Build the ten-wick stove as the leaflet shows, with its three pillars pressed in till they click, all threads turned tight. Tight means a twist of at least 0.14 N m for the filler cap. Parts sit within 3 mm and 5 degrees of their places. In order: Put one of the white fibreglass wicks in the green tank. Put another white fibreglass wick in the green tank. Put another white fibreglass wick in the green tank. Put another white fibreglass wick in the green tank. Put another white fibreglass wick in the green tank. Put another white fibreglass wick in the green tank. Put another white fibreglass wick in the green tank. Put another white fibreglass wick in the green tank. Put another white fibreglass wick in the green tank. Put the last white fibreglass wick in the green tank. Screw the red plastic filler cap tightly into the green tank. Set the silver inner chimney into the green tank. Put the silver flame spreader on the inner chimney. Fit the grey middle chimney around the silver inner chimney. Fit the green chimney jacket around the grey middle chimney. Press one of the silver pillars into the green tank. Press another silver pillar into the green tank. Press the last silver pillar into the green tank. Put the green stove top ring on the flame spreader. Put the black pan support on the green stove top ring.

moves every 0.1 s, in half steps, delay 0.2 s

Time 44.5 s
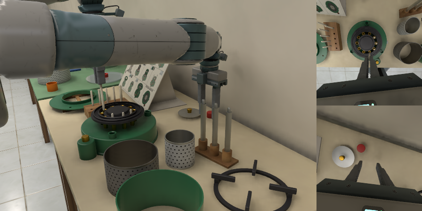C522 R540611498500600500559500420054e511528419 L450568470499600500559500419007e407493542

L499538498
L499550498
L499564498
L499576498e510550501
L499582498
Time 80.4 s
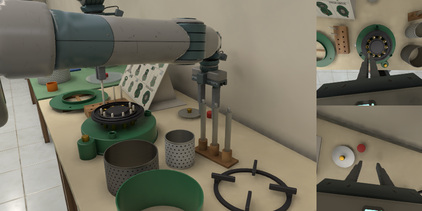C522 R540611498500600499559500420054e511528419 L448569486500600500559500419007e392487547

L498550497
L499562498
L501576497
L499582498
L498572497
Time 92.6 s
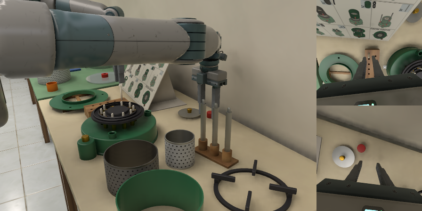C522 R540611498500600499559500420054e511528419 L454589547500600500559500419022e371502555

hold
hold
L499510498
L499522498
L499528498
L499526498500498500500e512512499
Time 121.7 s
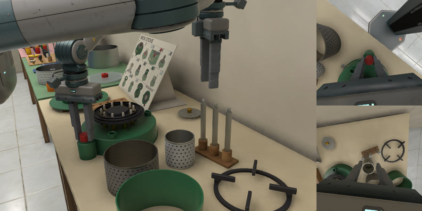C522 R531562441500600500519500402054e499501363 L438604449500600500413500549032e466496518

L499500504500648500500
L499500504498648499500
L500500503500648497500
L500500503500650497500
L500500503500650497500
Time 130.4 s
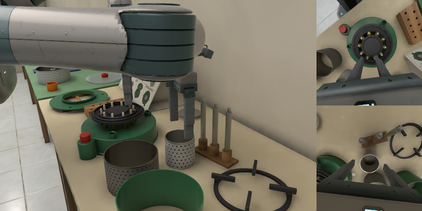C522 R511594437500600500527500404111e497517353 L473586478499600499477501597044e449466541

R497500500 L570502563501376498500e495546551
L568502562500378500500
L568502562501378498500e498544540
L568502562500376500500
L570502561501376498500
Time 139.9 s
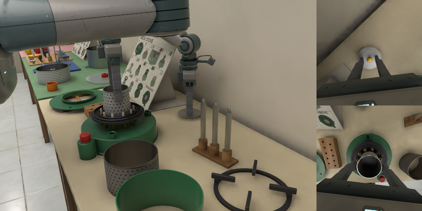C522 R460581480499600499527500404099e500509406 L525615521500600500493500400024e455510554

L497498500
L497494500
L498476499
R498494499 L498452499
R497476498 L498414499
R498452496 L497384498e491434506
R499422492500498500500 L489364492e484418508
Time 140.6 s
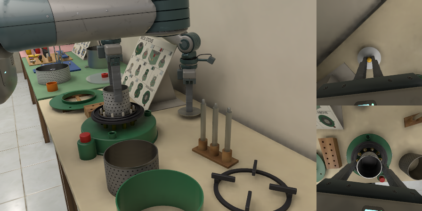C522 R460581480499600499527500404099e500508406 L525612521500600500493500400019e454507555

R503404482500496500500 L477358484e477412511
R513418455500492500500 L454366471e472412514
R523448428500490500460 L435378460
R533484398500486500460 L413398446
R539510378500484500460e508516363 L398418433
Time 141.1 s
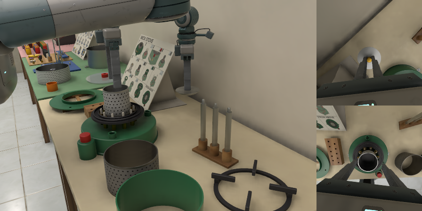C522 R461566477500600500530500405099e500499400 L521586519501600500493500400019e449488559

R543526366500482500469e502528348 L385440426e466436512
R546534363500482500500e492532341 L378454423e471440506
R546534363500482500500 L375462424e474444501
R546534363498482499500 L373464423e477450498
R544536361498480499500 L373466423e480452490
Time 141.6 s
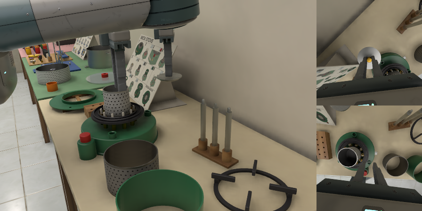C522 R470569452500600500541501409028e500504370 L500572506501600500493500400019e441474562

R544536361498480499500 L373466423e485452484
R544534361498482499500 L373466423e488450476
R546536363498482499500 L373468423
R545540364498484499500 L383482430
R543546370498488499500 L400498440
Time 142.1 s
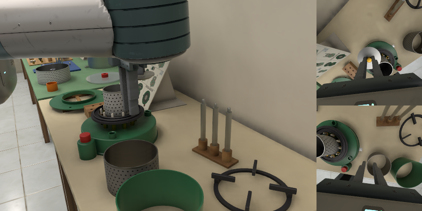C522 R479576424500600500552501415028e490510337 L476565491501600500493500400019e437463558

R534558392498492499500 L431514459
R527568416 L459522475
R516562447 L480520490
R507548473 L491514499
R503528490
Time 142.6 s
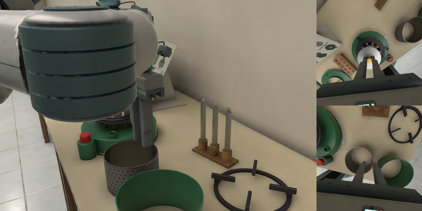C522 R487588402500600500558501419028e476517317 L460565481500600500493500400019e439460554

R500514497
hold
R497502500
hold
hold
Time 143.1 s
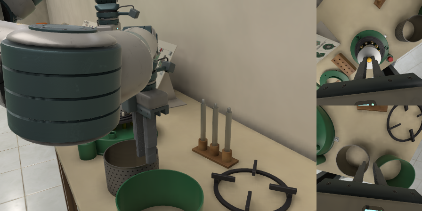C522 R488593399500600500558500419028e475519316 L460567481500600500493500400019e439461554

hold
hold
hold
R498496503
R496496505
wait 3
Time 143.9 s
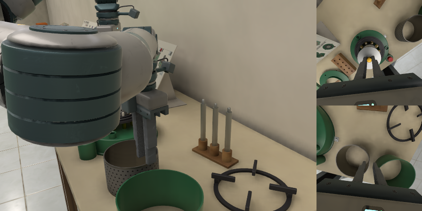C522 R488593400500600500558500419028e476519316 L460567481500600500493500400019e439461554

hold
L497508498
L497520498e510506490
L497528498e514512488
Re502496501 L497528500
L497524500
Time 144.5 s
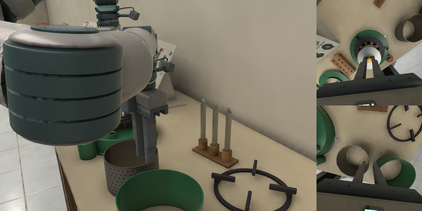C522 R488593400500600500558500419028e476519316 L460569480500600500493500400019e440461552

L497516500
L497510500
hold
hold
hold
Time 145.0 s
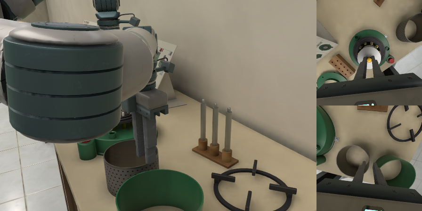C522 R488593400500600500558500419028e476519316 L460573480500600500493500400019e442462552

R495510496 L496502502501500498514
R493524492
R493538492
R495542496
R496540499 L499498502
R497532500
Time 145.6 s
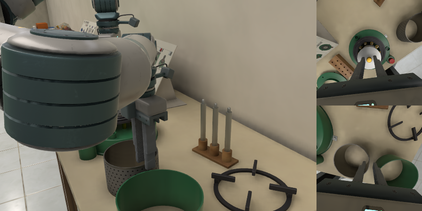C522 R487598399500600500558500419028e475521315 L459573480500600500493500400033e442462551

R497520500
R499510502
hold
R499500502500500500472
hold
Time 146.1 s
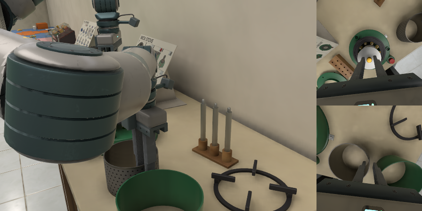C522 R487603399500600500558500419028e475523316 L460573480500600500493500400033e442462551

hold
hold
R497494500 L497496500
R497476500 L497478500
R497452500 L496458505500502500500
R498416503e502458494 L495440516500506500500
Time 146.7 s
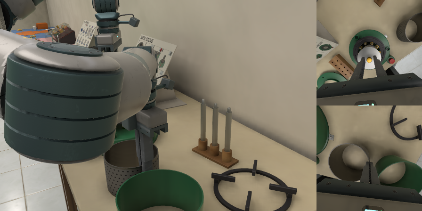C522 R487603398500600500558500419003e475523316 L460573480500600500493500400033e442462551

R496384502e502446497 L491438533500514500500
R496362505 L487462562500524500500
R494354508 L482496589499534502494
R492356521e516432519 L479526611500540500500e442546606
R488360541e529428538 L475546623500544500500e437558607
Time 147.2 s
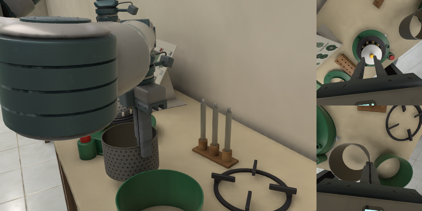C522 R487584399500600500558500419003e475513315 L459564486500600500484500401033e433460561

R481374567e546430566 L471554628500544500500e429562607
R474392590e558434590 L469558628500546500500e422564604
R468416612e570442615 L464558627501546498500
R465436626e570448628 L463558626501546498500
R463452636e565450642 L457558624503546500500e398592596
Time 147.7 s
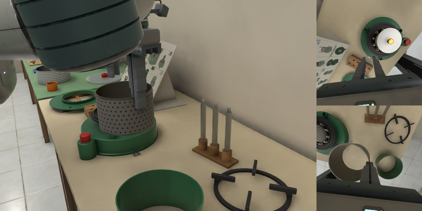C522 R484558410500600500558500419003e484499328 L454573510500600499455499411027e418472583

R460460639e557454646 L453558622502546501500e387598594
R459464641e548456651 L447558620502548501500e378612587
R460464639e538460651 L445558620503548500500e370600573
R460464639e528462652 L440558617503548500500e365596563
R460468637e519466647 L436558615503546500500e359588551
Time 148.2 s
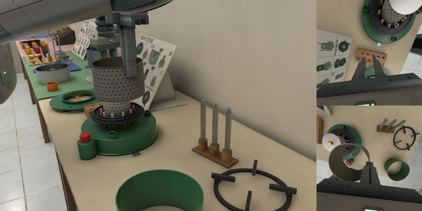C522 R477549437500600499558499419003e495489358 L446585535500600499429499430027e395492601

R464480625e513478635 L433558612503546500500
R469496606e508492615 L430556610503546500500
R480512572e506504576 L427556607502542501500e357566512
R489522539e504512545 L427554603502538501500
R494520515 L431550595502530501500
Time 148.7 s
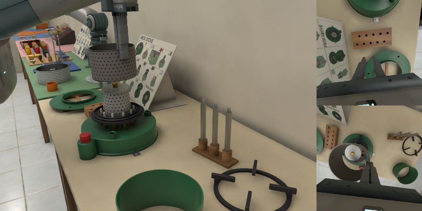C522 R470545463500600499558499419003e498484384 L433597558500600500410500456027e365507609

L438542581501522498500
L452532562
L467522542
R500500497 L481512523
R500500497 L490504510
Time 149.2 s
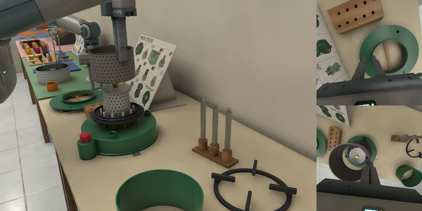C522 R469548466500600500558500419003e498486387 L421606576501600499404500472027e345515607

L496500502502500501500
L497498500
hold
hold
hold
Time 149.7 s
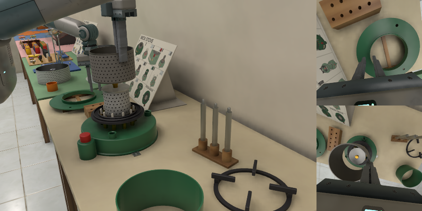C522 R470549466500600499558500419003e499486387 L419608578500600500404500473027e343515607

hold
R499498494 L501498496
hold
R499498494 L499498494
hold
R498498496
hold
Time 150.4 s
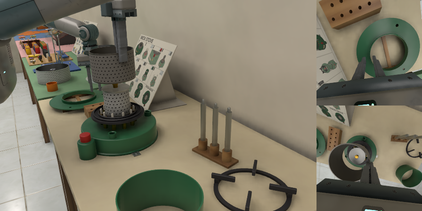C522 R470549466500600499558500419003e499486386 L420608578500600500404500473027e344515607

hold
R498514499502500501500
R499532502
R499556502
R499574502
R497594500
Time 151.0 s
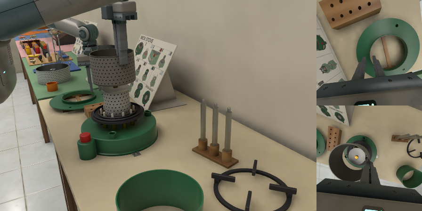C522 R470553466500600500558500419003e499489387 L419608578500600500404500473027e344515607

R498606499e512568504
R497596498e509562504
R497578498e507550500
R497558498e506542499
R498544499e503532502
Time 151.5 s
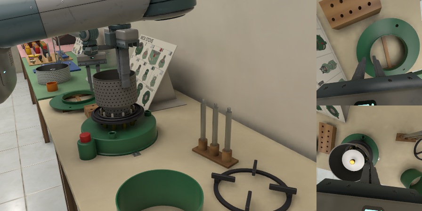C522 R470572466500600500558500419003e501501388 L420608578500600500404500473027e344515607

R498530499
R500520497
R500510497502500501500
hold
hold
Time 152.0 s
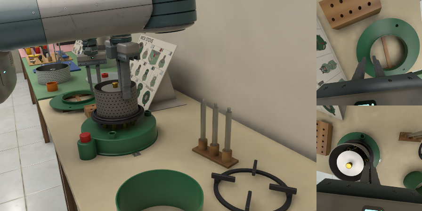C522 R470579467499600500558500419003e502505388 L419608578500600500404500473027e344515607

hold
R498498499500500500510
hold
hold
hold
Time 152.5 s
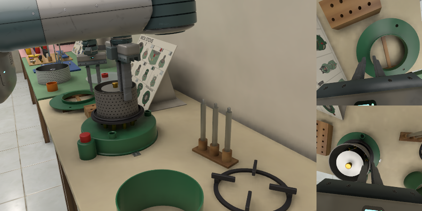C522 R470579467499600500559501419013e502506388 L419608578500600500404500473027e344515607

R498494496
R498476496
R498454496
R500438493
R502438484500502500500
R507460460500508500500
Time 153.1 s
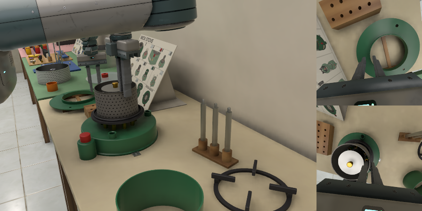C522 R470574466499600500559501419013e502502387 L420608578500600500404500473027e344515607

R517488433500512500515
R524516399500516500500e493514394
R531532376500518500500e487524369
R534540362500520500500e476528349 L500496497
R535542360500520500500e467534345
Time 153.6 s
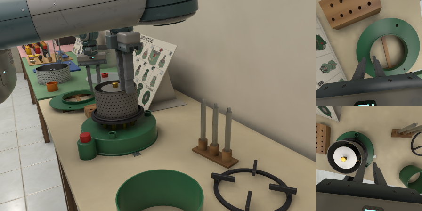C522 R474571453499600501552501414028e500501372 L420608578500600500404500473027e344515607

R535544357500520500500e455534344
R535544357498520499500e446532350
R535544357498520499500e435528351
R535544357498520499500 Le504500501
R536542358498520499500
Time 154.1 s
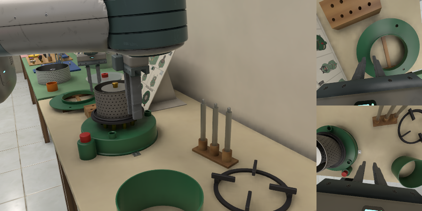C522 R481580425500600501539501408028e491508340 L420608578500600500404500473027e343515607

R536540358498518499500
R532540368500514500500
R527536381500510500500
R522526409
R514518436
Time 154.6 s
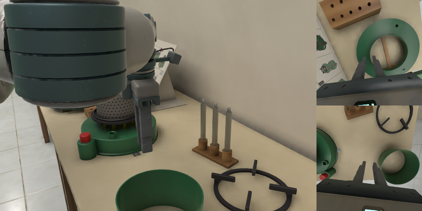C522 R488589398500600501529501404028e474513314 L420607577500600500404500473027e344515607

R509510464
R504504481
hold
hold
hold
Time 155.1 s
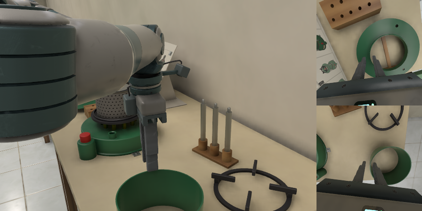C522 R491591390500600501528501404028e468514308 L420608578500600500404500473027e344515607

hold
hold
hold
R499500502
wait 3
R495508496
